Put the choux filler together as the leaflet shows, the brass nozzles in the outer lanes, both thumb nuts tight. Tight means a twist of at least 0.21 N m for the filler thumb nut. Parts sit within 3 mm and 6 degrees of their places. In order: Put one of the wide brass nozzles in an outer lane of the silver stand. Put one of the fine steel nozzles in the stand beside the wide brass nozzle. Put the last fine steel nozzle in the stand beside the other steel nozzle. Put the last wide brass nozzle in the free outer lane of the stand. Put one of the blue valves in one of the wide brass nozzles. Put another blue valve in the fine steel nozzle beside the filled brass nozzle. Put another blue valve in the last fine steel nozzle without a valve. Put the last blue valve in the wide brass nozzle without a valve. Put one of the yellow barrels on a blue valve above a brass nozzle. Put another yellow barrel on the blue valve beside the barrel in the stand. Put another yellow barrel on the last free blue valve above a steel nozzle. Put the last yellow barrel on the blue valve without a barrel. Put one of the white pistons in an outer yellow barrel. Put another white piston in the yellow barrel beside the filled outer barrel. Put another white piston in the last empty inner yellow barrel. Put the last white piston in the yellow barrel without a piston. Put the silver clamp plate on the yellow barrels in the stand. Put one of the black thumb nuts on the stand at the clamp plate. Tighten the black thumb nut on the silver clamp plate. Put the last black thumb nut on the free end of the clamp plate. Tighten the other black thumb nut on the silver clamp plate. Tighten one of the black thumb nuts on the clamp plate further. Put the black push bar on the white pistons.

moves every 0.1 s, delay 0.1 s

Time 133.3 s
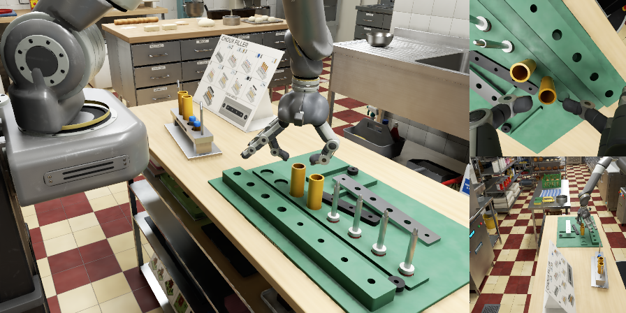C526 R538606466500600500405500530048t500464658i530625657m500534660r470624657e504462410

R499507499500501499500
R499513499
R499517500
R500515500
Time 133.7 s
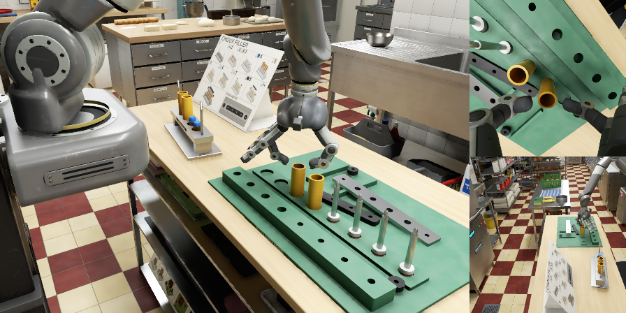C526 R538610465500600500405500531048t500464658i530625657m500534660r470624657e506464412

R500510500
R500505500
hold
hold
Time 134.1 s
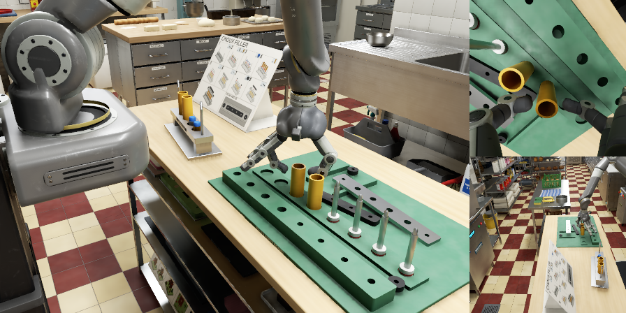C526 R538615465500600500405500531048t500464658i530625657m500534660r470624657e508467414

hold
Rt500504500m500495500
hold
hold
Rt500506500m500495500
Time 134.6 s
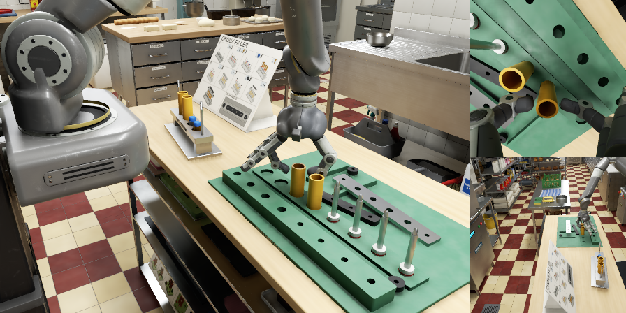C526 R538615465500600500405500531041t500466658i530625657m500530660r470624657e508467414

Rm500495500
Rt500505500
Rm500495500
Rt500498500m500499500
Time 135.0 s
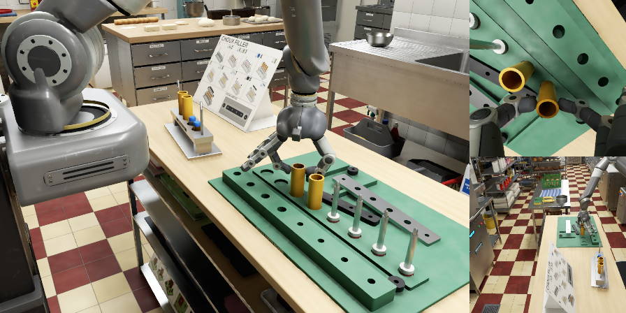C526 R538615465500600500405500531032t500471658i530625657m500526660r470624657e508467414

Rt500502498i500498501m500493497r500497502
Rt500507496i500495505m500487494r500494505
Rt500511494i500493506m500482491r500493506
Ri500492506m500484492r500492506
